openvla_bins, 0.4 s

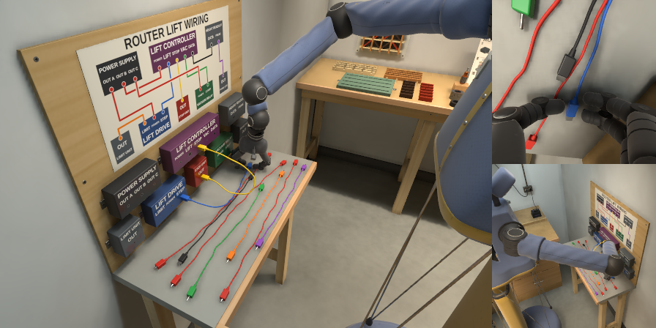R 11 13 1291, -13 66 74, -99 -14 -4, 26, tips 0 -26 158, 15 23 160, -15 23 160. Base. Camera 768, 0 -81 -58

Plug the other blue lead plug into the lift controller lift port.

128 129 127 128 128 128 45 128 129 128 128 128 128 128 128 128 128 128 128
